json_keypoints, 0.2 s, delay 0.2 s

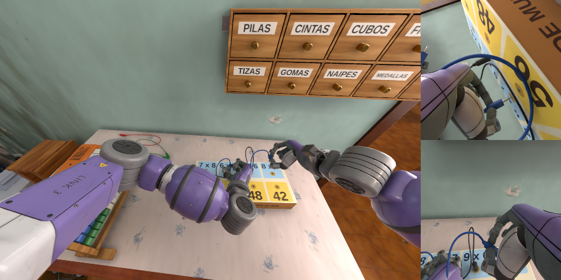R 481 -162 163, 16 55 -82, 96 -29 0, 1, tips 19 35 106, 21 55 108, 6 45 62, -10 44 56. L 502 -34 93, 80 52 -31, -51 85 11, 1, tips 19 -35 106, 19 -55 108, 7 -46 62, -11 -43 55. Base. Camera 176 8 534, 72 7 -69, 9 -100 0
{"right": {"points": [461.6, -227.2, 261.8, 470.9, -158.7, 163.2, 490.6, -164.6, 163.1], "thumb": [18.9, 34.9, 106.2], "index": [21.4, 55.4, 108.0], "middle": [6.5, 45.5, 61.9], "ring": [-10.0, 43.8, 55.7]}, "left": {"points": [406.7, -96.6, 130.5, 497.0, -25.4, 94.4, 507.6, -43.0, 92.2], "thumb": [18.6, -34.8, 106.4], "index": [18.7, -55.1, 107.7], "middle": [6.5, -45.7, 62.3], "ring": [-10.6, -43.2, 54.9]}, "base": [0.0, 0.0, 0.000]}

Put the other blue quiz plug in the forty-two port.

{"right": {"points": [461.5, -227.2, 261.8, 471.1, -158.7, 163.1, 490.3, -164.5, 163.1], "thumb": [20.2, 44.5, 101.9], "index": [21.0, 44.4, 100.8], "middle": [6.5, 44.7, 62.7], "ring": [-10.0, 43.8, 55.8]}, "left": {"points": [406.7, -96.5, 125.0, 497.1, -25.5, 88.9, 507.5, -42.8, 86.7], "thumb": [18.6, -43.5, 103.1], "index": [21.7, -43.2, 98.7], "middle": [6.5, -45.7, 62.4], "ring": [-10.6, -43.1, 54.9]}, "base": [-0.2, 0.0, 0.000]}
